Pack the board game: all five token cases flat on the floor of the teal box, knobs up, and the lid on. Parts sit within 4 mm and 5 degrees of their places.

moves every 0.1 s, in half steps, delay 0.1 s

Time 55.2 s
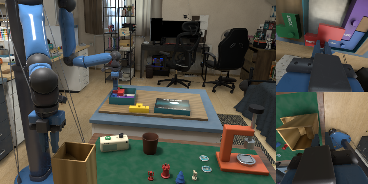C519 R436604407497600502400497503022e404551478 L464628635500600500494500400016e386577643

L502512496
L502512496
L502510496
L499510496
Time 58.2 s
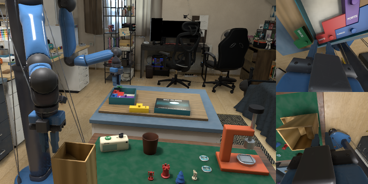C519 R436604407497600502400497503022e404551478 L466622646500600500435500424032e387577642

L509500542500570500500
L509500542501570502500
L509498538503568501500
L508500533502562499500
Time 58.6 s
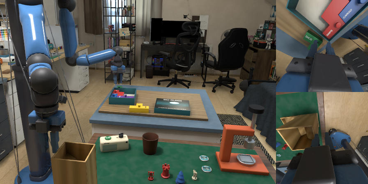C519 R436604407497600502400497503022e404551478 L467622655499600500408499461032e389577643

L507506529500550500500
L506512523500538500500
L503510512500524500500
L503504505503512501500
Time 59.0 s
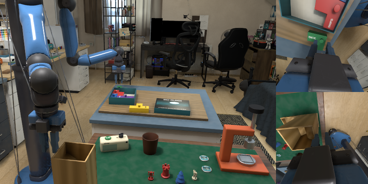C519 R436604407497600502400497503022e404551478 L468624661500600499400500497032e391577643

L503502501503506501500
hold
L503502498
L503502498
hold
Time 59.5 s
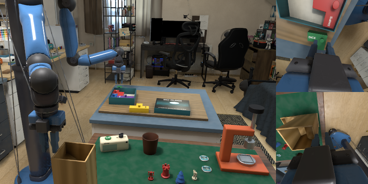C519 R436604407497600502400497503022e404551478 L468624662500600500400500499032e391577643

hold
L503508498
L503518498
L503524498
L503528498
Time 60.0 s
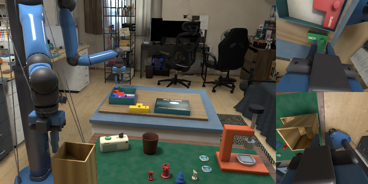C519 R436604407497600502400497503022e404551478 L468627662500600500400500499032e391577643

L501528497
L501524497
L503518498
L503510498
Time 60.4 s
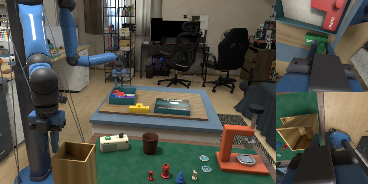C519 R436604407497600502400497503022e404551478 L468633662500600500400500499032e391577643

hold
hold
L502500499500500500468
hold
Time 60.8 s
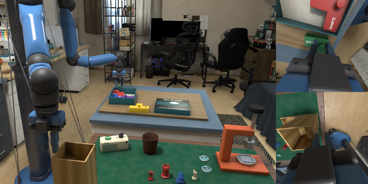C519 R436604407497600502400497503022e404551478 L468633662500600500400500499032e391577643

hold
hold
hold
hold
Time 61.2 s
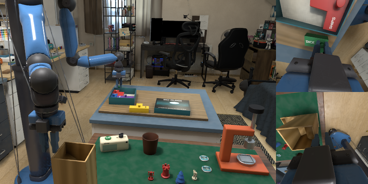C519 R436604407497600502400497503022e404551478 L468633662500600500400500499015e391577643

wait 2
L502480496
L502460496
L503444498
L505438497500498500500
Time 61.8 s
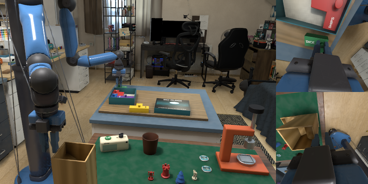C519 R436604407497600502400497503022e404551478 L468628661500600500400500499015e391577643

L509450489500490500500
L515470480499480503500
L524486467499464503500
L532496454500450500500
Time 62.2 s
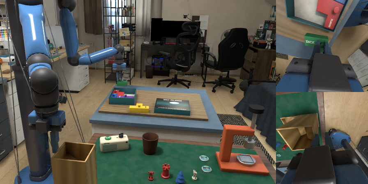C519 R436604407497600502400497503022e404551478 L470618659500600500401500488015e395577644

L539500444500440500500
L542500437500434500500
L543500435500430500500
L543500435500428500500
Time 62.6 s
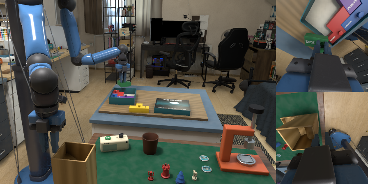C519 R436604407497600502400497503022e404551478 L478618647500600500417500444015e401576643

L544498436500428500500
L544498436500430500500
L542498440499434498500
L538500445499438498500
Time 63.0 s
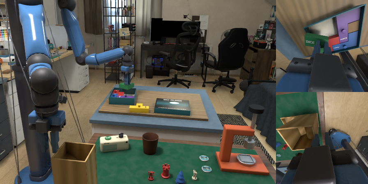C519 R436604407497600502400497503022e404551478 L486618635500600500452500412015e408574641

L530504455500450500500
L524508464500462500500
L516508477498476501500
L510502486498486501500
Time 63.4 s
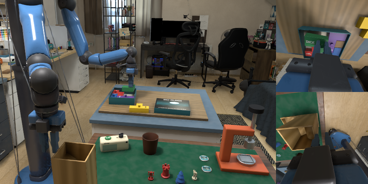C519 R436604407497600502400497503022e404551478 L493619624500600500491500400015e416572637

L504502492500494500500
L502504496
hold
L503502498
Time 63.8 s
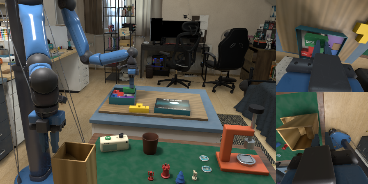C519 R436604407497600502400497503022e404551478 L493619623500600500495500400015e416572637

L503502498
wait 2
L502502499
L503506498
L503508498
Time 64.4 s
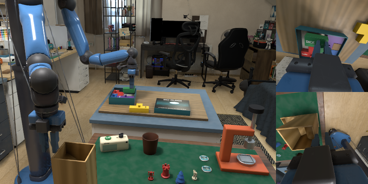C519 R436604407497600502400497503022e404551478 L493620623500600500494500400015e416572637

L503510498
L503512498
L503510498
L505508497
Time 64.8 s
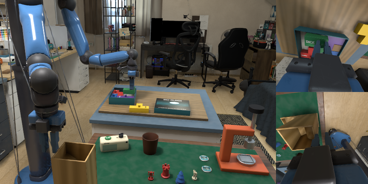C519 R436604407497600502400497503022e404551478 L494622623500600500494500400015e416572637

L506510498
L506510498
L503510498
L503512498
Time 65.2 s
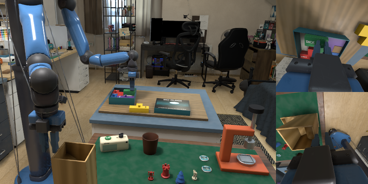C519 R436604407497600502400497503022e404551478 L494624623500600500494500400015e416572637

L503512498
L503512498
L503512498
L503512498
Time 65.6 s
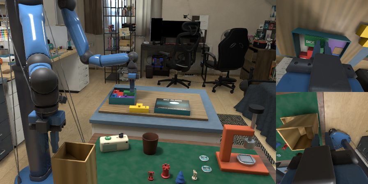C519 R436604407497600502400497503022e404551478 L494627623500600500494500400015e416572637

L503512498
L502512496
L502512496
L502512496
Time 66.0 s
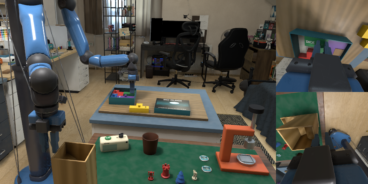C519 R436604407497600502400497503022e404551478 L494629623500600500494500400015e416572637

L502512496
L504512495
L504510495
L505508497
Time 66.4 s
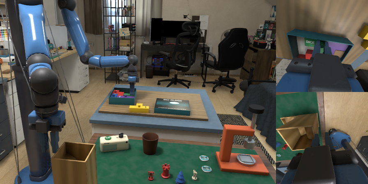C519 R436604407497600502400497503022e404551478 L494632623500600500494500400015e416572637

L503506498
L503504498
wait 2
L503502498500500500510
L503502498500500500509
hold
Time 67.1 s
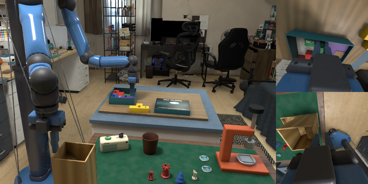C519 R436604407497600502400497503022e404551478 L494632623500600500494500400015e416572637

hold
hold
hold
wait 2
L502482499
